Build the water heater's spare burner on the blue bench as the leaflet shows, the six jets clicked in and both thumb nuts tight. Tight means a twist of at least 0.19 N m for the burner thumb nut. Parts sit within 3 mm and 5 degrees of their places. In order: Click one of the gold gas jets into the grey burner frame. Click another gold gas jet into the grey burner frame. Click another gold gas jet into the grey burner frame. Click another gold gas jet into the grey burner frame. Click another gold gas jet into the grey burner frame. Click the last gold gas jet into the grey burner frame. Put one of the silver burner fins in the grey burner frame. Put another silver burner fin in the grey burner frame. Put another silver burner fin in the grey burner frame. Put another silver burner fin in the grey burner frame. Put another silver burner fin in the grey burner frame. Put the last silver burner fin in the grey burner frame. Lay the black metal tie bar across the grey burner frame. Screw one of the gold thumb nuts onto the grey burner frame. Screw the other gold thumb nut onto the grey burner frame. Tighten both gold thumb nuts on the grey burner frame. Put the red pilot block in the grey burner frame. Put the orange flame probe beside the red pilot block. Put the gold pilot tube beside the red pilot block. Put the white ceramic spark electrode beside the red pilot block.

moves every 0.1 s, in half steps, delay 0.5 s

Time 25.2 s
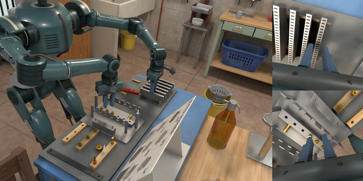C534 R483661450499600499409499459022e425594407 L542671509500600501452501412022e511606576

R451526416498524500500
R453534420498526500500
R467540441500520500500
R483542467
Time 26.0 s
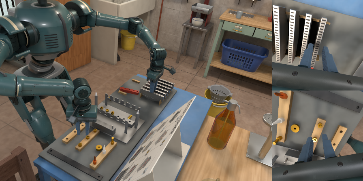C534 R462672415499600500400499497022e394599393 L542671509500600501452501412022e511605576

hold
hold
R500512500
R500524500
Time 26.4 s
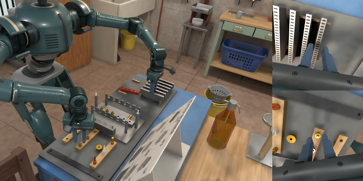C534 R461676413499600500400499498022e393601393 L542671509500600501452501412022e511605576

R500530500
R500524500
R500514500
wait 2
R500500500500500500477
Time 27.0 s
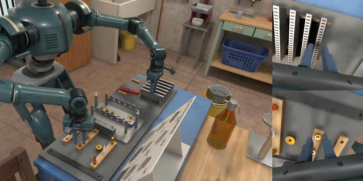C534 R461680413499600500400499498022e394602393 L542671509500600501452501412022e511605576

hold
hold
hold
R500496500e502492500
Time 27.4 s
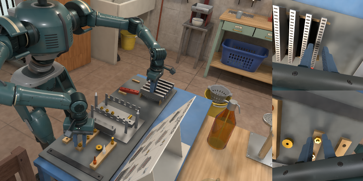C534 R461682413499600500400499498022e394603393 L542671509500600501452501412022e511605576

R500480500e502484500
R502460504
R516444523500494500500
R534440545500486500500
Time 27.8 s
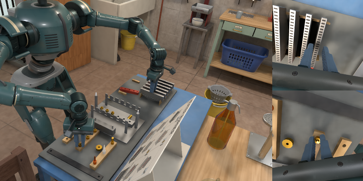C534 R461682413499600500400499498013e394603393 L542671509500600501452501412022e511605576

R550450564500480502500
R559464577500476502500
R563472583500472500500
R565472583500472498500
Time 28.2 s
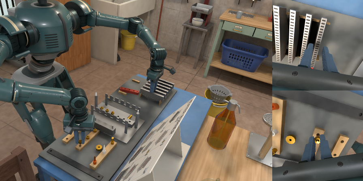C534 R462675415499600500400499496012e395599393 L542671509500600501452501412022e511605576

R563472583500474500500
R563472583500474500500e581482551
R563484583500470500500
R561502579502468498500
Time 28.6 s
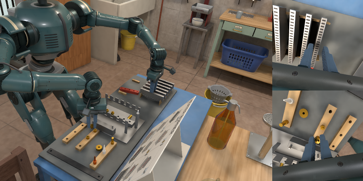C534 R475666430499600499402498478012e411596398 L542671509500600501452501412022e511605576

R548536564502478498500
R534562545500490500500
R520566524500496500500
R509554511
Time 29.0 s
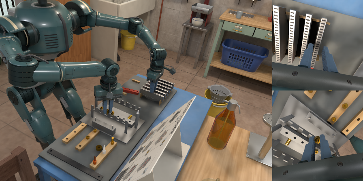C534 R489661448498600499409498458012e428594409 L542671509500600501452501412022e511605576

R500530502
hold
R500500498
hold
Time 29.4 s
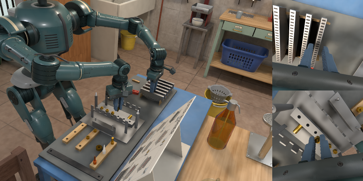C534 R497671458498600499414498448012e438600419 L542671509500600501452501412022e511605576

hold
R500502498
R500506498
R500510498
R500512500
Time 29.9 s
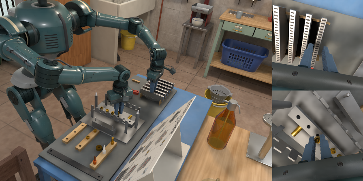C534 R497675459499600499414499448012e438602419 L542671509500600501452501412022e511605576

R500516500
R500520500
R500522500
R500522500
R500524500
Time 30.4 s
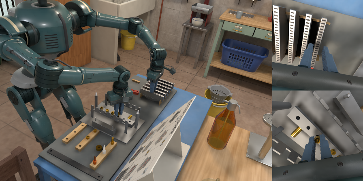C534 R497676458499600499414499448012e438603419 L542671509500600501452501412022e511605576

hold
hold
R500508500
R500500500
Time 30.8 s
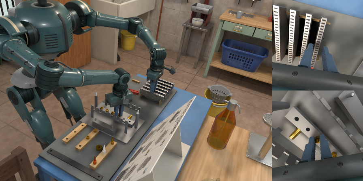C534 R498679458499600499414499448013e438605420 L541671509500600501452501412022e511605576

R500498500
R500496500
hold
hold
R500496500500500500510
